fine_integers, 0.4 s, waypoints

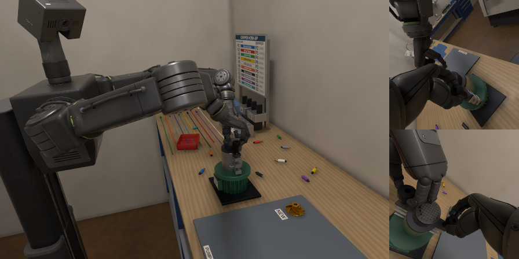R 563 -54 222, 0 1 -100, 99 -12 -1, 21, tips 12 23 104, 20 55 104, 5 57 104, -8 34 53, -18 33 48. L 563 50 222, 0 0 -100, 22 98 0, 21, tips 13 -22 104, 20 -57 105, 5 -56 104, -9 -34 54, -18 -33 48. Base. Camera 284 -818 604, 17 91 -37, 97 -22 -9
56288,-5441,22250,-23478,-20749,-18,2093,1241,2270,10421,1950,5524,10445,496,5722,10438,-797,3396,5346,-1763,3345,4833,56307,5004,22187,3484,31214,-22,2150,1286,-2225,10366,1972,-5662,10466,512,-5606,10384,-854,-3371,5380,-1767,-3258,4827,0,0,0

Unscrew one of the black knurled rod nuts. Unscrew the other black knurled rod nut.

56224,-5610,22392,-12124,-28921,61,483,1323,3936,9900,1850,4824,10345,496,5022,10238,-793,3361,5076,-1763,3345,4633,56173,4928,22319,-10445,29616,92,581,1497,-3888,9956,1872,-4963,10366,520,-5004,10271,-817,-3369,5044,-1667,-3258,4627,3,-16,-4
